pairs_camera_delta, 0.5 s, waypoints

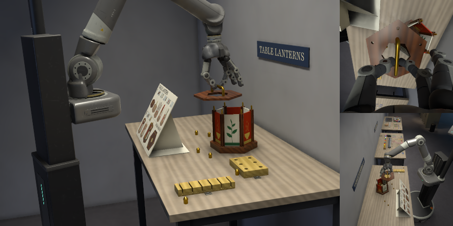R 198 -121 1815, 8 97 23, 94 -15 31, 5, tips 0 -14 176, 30 95 177, 0 14 178, -30 94 177. Base. Camera 614, -6 -97 -23

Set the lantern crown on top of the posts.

position x=+68 y=+10 z=+60 rotation rx=+0.3 ry=+1.6 rz=-0.2 grip=-5 thumb thumb_x=+0 thumb_y=+19 thumb_z=-9 index index_x=+0 index_y=+0 index_z=+0 middle middle_x=+0 middle_y=-29 middle_z=-14 ring ring_x=+0 ring_y=+0 ring_z=+0 | base forward=+0 left=+0 turn_left=+0.0
